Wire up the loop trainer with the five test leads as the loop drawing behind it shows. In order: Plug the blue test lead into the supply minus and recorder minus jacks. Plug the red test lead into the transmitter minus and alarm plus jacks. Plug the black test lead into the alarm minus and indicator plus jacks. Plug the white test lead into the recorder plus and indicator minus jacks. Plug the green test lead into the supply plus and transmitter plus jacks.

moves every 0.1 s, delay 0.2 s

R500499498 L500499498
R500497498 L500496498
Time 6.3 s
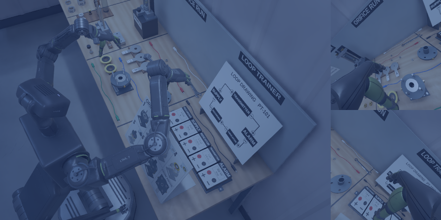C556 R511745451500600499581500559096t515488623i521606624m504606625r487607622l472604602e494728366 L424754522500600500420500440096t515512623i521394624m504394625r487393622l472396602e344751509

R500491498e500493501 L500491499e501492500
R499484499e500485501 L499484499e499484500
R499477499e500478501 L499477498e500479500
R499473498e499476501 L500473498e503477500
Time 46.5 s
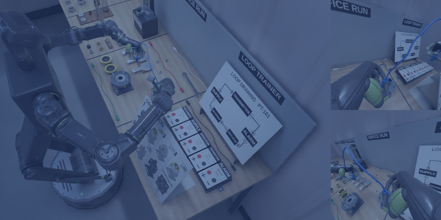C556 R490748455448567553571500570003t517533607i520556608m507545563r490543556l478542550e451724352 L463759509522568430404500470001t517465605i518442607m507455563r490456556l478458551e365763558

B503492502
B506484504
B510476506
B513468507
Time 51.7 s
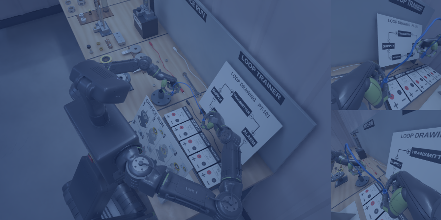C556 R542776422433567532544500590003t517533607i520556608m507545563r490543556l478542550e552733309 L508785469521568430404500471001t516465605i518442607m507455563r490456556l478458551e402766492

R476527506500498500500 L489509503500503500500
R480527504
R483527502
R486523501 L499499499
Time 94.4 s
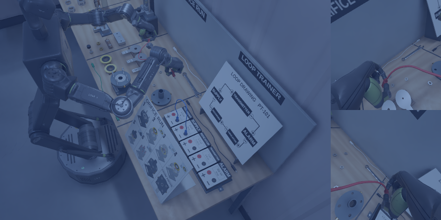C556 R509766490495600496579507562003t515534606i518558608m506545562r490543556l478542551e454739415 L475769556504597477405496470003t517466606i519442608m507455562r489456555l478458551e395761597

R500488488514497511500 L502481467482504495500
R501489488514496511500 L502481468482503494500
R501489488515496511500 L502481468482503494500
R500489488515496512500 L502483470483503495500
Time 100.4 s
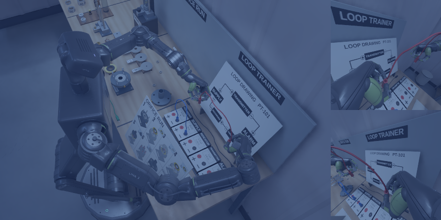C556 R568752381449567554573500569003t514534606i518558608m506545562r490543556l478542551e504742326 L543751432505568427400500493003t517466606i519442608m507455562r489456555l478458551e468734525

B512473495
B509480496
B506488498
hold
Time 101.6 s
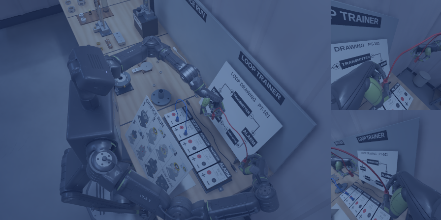C556 R578752361450567555574500567003t514534606i518558608m506545562r490543556l478542551e514741308 L555752413504568426400500495003t517466606i519442608m507455562r489456555l478458551e482734507

hold
hold
R497503499t502509496i502489492 L498502496t501491495i501509495
R496507497t502510496i503487491 L496507492500501500500t501489494i501510494
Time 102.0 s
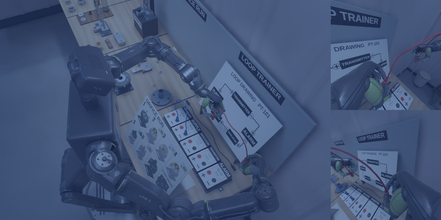C556 R578752361450567555574500567003t514534606i518558608m506545562r490543556l478542551e514741307 L555751413504568426400500495003t517466606i519442608m507455562r489456555l478458551e482734507

R493515493 L494514484500502500500i501511494
R491522489500501500500 L492520477500503500500t501488494i502512494
R489529486t502511495 L490526471499504500500t501487493
R488532485500501500500 L489528468499504500500
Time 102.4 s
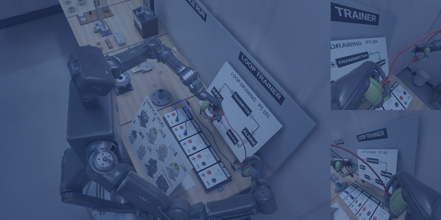C556 R577756360450567555574500567003t514534606i518558608m506545562r490543556l478542551e512744306 L554755409503568426400500496003t517466606i518442608m507455562r489456555l478458551e484736505

R487533484500501500500 L489530467500504500500
R487533485500501500500 L490530467500504499500
R487533485500501500500 L491530471499504499500e507519480
R487533486499501500500 L492530477499503500500
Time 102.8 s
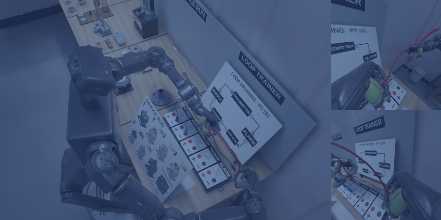C556 R572770353451567556575500566003t514534606i518558608m506545562r490543556l478542551e505752300 L550767396498567426400500503003t517466606i518442608m507455562r489456555l478458551e488745497

R488530486499501500500 L496530485500502500500
R489525489500501500500 L498529491
R492518492 L500530496
R495510496 L501529499
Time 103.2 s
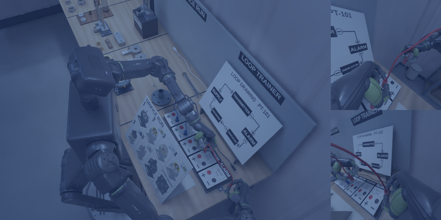C556 R568784346452567557576501565003t514534606i518558608m506545562r490543556l478542551e499758296 L547781385494567426400500507002t517466606i518442608m507455562r489456555l478458551e490753490

R497504499 L501526499
Re501497499 L501522499
L500515500
L499509500
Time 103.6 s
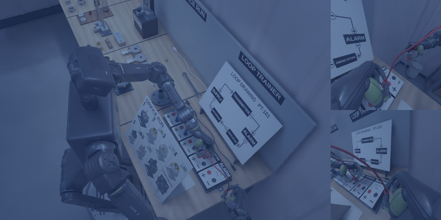C556 R566790344452566557577500564003t514534606i518558608m506545562r490543556l478542551e496760295 L548794383494567426400500508002t517466606i518442608m507455562r489456555l478458551e488761487

R499498501 L499503500
L499500501
hold
hold
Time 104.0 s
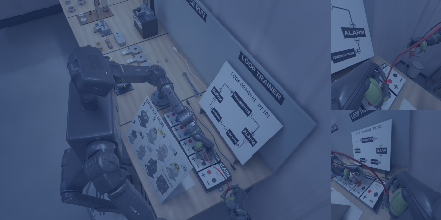C556 R566790344452567557577500564003t514534606i518558608m506545562r490543556l478542551e496759294 L548799383494567426400500508002t517466606i518442608m507455562r489456555l478458551e487763485

L499500501
L499502501
L500505500499499501500
Rt502510496i503487490 L500506500e501501497
L500506500499499501500e501500497
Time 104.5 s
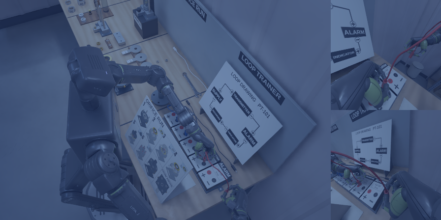C556 R566790344452567557577500564003t514534606i519558608m506545562r490543556l478542551e497759294 L549800383494567426400500507002t517466606i518442608m507455562r489456555l478458551e486764485

L500506501
L499506501
L499505501
L499504500
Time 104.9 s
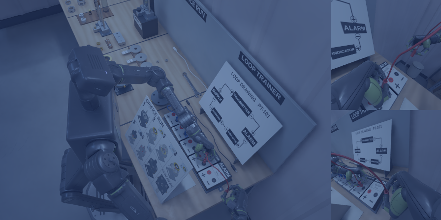C556 R566790344452567557577500564003t514534606i518558607m506545562r490543556l478542551e497759294 L549803383494566425400498506002t517466606i518442608m507455562r489456555l478458551e486764484

hold
L499501501
hold
Lt502486493i503513492
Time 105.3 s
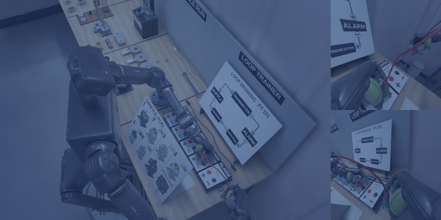C556 R565790344452567557577500564003t514534606i518558607m506545562r490543556l478542551e497759294 L549805383494566425400499506002t517466606i518442608m507455562r489456555l478458551e486765484

Lt502484491i503516490
Lt503480488i504519487
L498501501t503478486i505521485
L498502501t504476484i505522483
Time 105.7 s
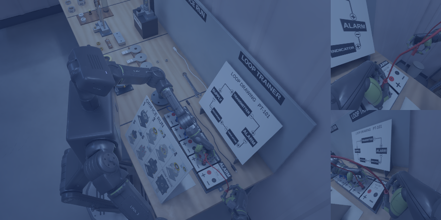C556 R566790344452567557577501564003t514534606i518558607m506545562r490543556l478542551e497759294 L549805383494566425400499506002t517466606i518442608m507455562r489456555l478458551e486766484

L498503501t504475483i505523482
L498505501500499501500
L498506501
L497506500
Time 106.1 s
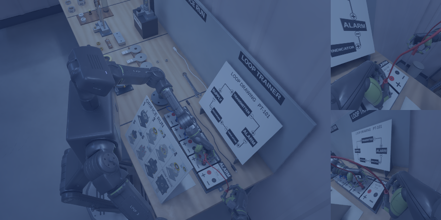C556 R566790344452567557577500564003t514534606i518558607m506545562r490543556l478542551e497759294 L549806383495566425400499506002t517466607i519442608m507455562r489456555l478458551e486766484

L497508500
L497509501
L497510501
L496511502
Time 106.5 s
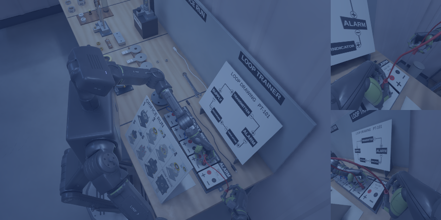C556 R565790344452567557577500564003t514534606i518558607m506545562r490543556l478542551e497759294 L549807383495566425400499505001t518464606i519442608m507455562r489456555l478458551e485767483

L496511502t501478486
L496510502501500501500
hold
hold
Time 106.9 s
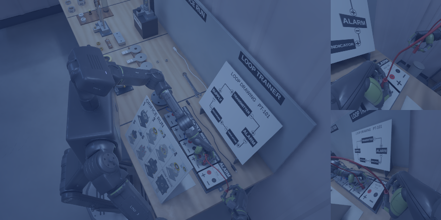C556 R565790344452567557577500564003t514534606i518558607m506545562r490543556l478542551e497759294 L549809382495566425400499506000t519463604i519441609m507455562r489456555l478458551e485768483

Lt500488494i502514492
L497507502t500499500i500501500
L498504501t500502500i499497500
L499501500t499504501i496495500
L499499500499499500500t498510501i497490499m500501503r500501502l500501502
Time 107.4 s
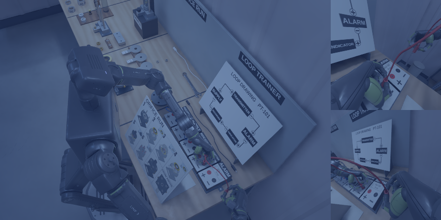C556 R565790344452567557577500564003t514534606i519558607m506545562r490543556l478542551e497759294 L549809383495566425400499506000t520464605i523442609m507455562r490456555l478458551e485768483

L499497500t498512502i498490499m500501506r501503504l500502506
L499496501t498508501i498494499r500502506
R498498501 L499494503t499502501m500500506r500501503l501503506
R497499505 L499490505m500500506r500500502l501501506
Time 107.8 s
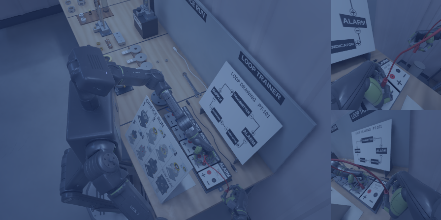C556 R566790344452566557577500564003t514534606i519558607m506545562r490543556l478542551e497759294 L549809383495566425400499505015t518473606i518432608m507456565r490458557l478460553e484768483

R495500511 L500485508r500500502l501500502
R491502520 L500478512i500501500l500499501
R487504528 L500472515m499500501r500500502e505479516
R484505535499501501500 L501465516r500500502
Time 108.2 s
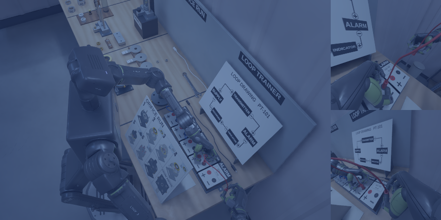C556 R565790346452567557577500564003t514534606i519558607m506545562r490543556l478542551e496760294 L549805384495566425400499505018t517475607i517430608m507456573r490459562l479462560e485766485

R483506539 L501461517r500500502
R483508539 L501459518m500500501r500500502
R484510536 L501458518500501500500
R487511529 L501462516r500501501e502471515
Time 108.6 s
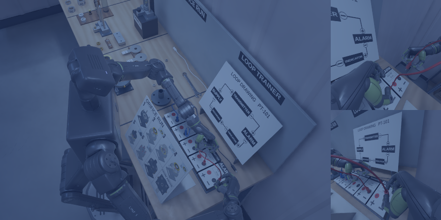C556 R559793360452567557577502564003t514534606i519558607m506545562r490543556l478542551e492764294 L550791391496566425400499505017t517475607i517431608m506456574r490459564l478461560e486757492

R490513522 L501467514e501475512
R493511514 L500476510e500483508
R496507507 L500485506
R498502503 L499493503
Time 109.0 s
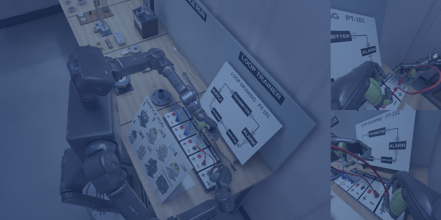C556 R553798373452567557577502564003t514534606i519558607m506545562r490543556l478542551e491769296 L551775398495566425400499505017t517475607i517431608m506456574r490460566l478461560e486746499

R499500501 L499497501
hold
hold
hold
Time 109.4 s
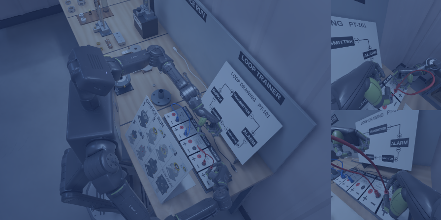C556 R552800375452566557577502564003t514534606i519558607m506545562r490543556l478542551e490770297 L551771399495566425400499505017t517475607i517431608m506456574r490460566l478461560e486743500

hold
hold
R499498500
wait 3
R499500500499500500500
R499502500497501500500
R498504500496502499500
R497504501495502498500
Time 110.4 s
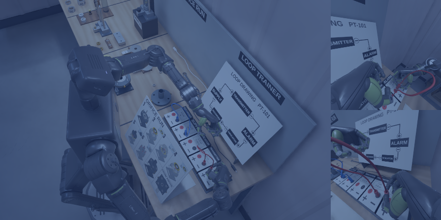C556 R553801374452567556577502563003t514534606i519558607m506545562r490543556l478542551e490770297 L551771399495566425400499505017t517475607i517431608m506456574r490460566l478461560e486743500

R497505500495502499500
R498505500496502499500
R499505500497501499500
R499504501
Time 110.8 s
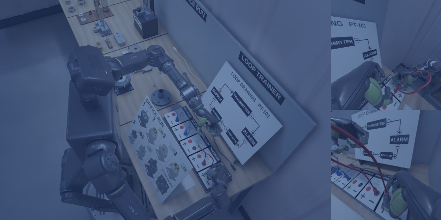C556 R552803374455572553579505561003t514534606i519557607m506545562r490543556l478542551e490769296 L551771399495566425400499506017t517475607i517431608m506456574r490460566l478461560e486743500

R499503501
R498502501
hold
hold
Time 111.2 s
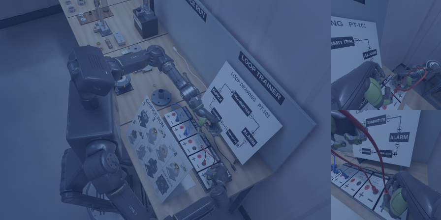C556 R552805374455573552580506560003t514534606i519557607m506545562r490543556l478542551e490769296 L551771399495566425400499505017t517475607i517431608m506456574r490460566l478461560e486743500

hold
hold
hold
R499500500
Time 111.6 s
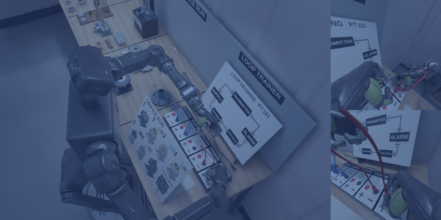C556 R552806374455573552580506560003t514534606i519557607m506545562r490543556l478542551e489769296 L551771399495566425400499505017t517475607i517431608m506456574r490460566l478461560e486743500

hold
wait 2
R498501501t502512495i503486490
R498502501499501500500t502514494i503484488
R498503501t503517492i504482486
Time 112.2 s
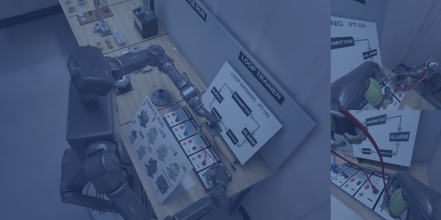C556 R552806374455573552580506560003t514534606i519557607m506545562r490543556l478542551e489769296 L551771399495566425400499505017t517475607i517431608m506456574r490460566l478461560e486743500

R498504500t503519490i504480484
R499505500t503522488i504479482
R498506500t504524486i505477480
R498507500
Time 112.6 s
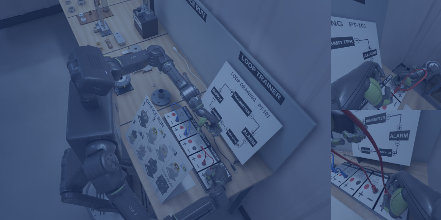C556 R552807374456573552580506560003t514534606i519557607m506545562r490543556l478542551e489770296 L551771399495566425400499505017t517475607i517431608m506456574r490460566l478461560e486743500

R498509500
R497510500
R497509500
R497510499
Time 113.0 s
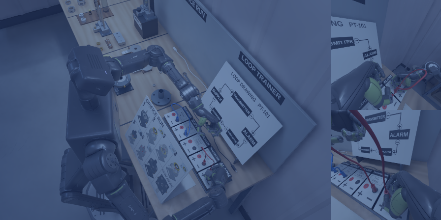C556 R552808374456573552580506560003t513534606i519557607m506545562r490543556l478542551e489770296 L551771399495566425400499505017t517475607i517431608m506456574r490460566l478461560e486743500

R497511499t507525484i504478485
L500500500
hold
hold
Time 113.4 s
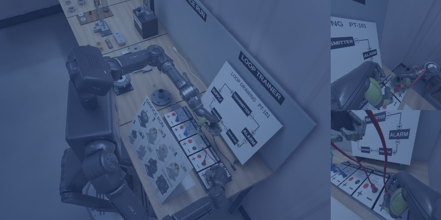C556 R552809374456573552580505560003t514534606i519558607m506545562r490543556l478542551e489771297 L551771399495566425400499506017t517475607i517431608m506456574r490460566l478461560e486743500

hold
hold
hold
Rt503513493i502487493 L499498506501499500500
R497507500t499500500i500499500 L498496513503498500500
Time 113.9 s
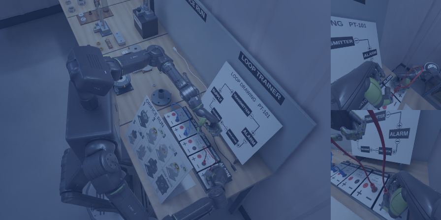C556 R552809374456573552580505560003t516534606i519558607m506545562r490543556l478542551e489771297 L551771399495566425400499506017t517475607i517431608m506456574r490460566l478461560e486743500

R497505500t500498500i501502500 L497493524505497501500
R498501501t499495502i501504500 L495491534507496501500
R499495501500501500500t499490501i499510499m500499503r500499502l500499501 L493489543509494501500
R499492501t500491501i498510500m500499506r500496504l501497503 L491487548510494501500e480478523
